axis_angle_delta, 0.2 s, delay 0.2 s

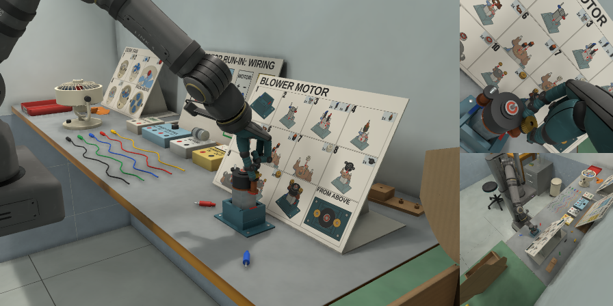R 495 -235 122, 0 0 -100, 100 -2 0, 0, tips 2 30 105, 23 49 106, 6 37 61. Base. Camera 2 -854 411, 55 78 -30, 81 -58 -1

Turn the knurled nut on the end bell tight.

position: 0.0 0.0 0.0; rotation: -0.09 -0.16 -0.98 0.2; gripper: 0.0; thumb: 1.0 0.5 -0.2; index: -0.5 -0.6 -0.3
